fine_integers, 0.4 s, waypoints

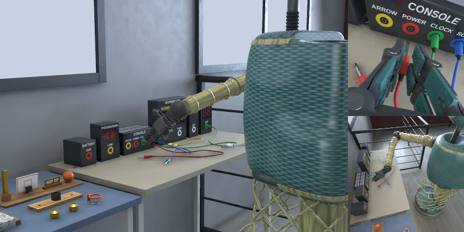R 810 21 83, 74 14 -65, 19 -98 0, 14. Base. Camera -850 1317 515, 74 -65 -15, -66 -75 0
80954,2098,8255,-27722,-2582,-12675,1356,0,0,0

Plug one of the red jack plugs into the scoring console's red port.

81649,2191,7812,-27839,-2522,-12630,14,5,0,2
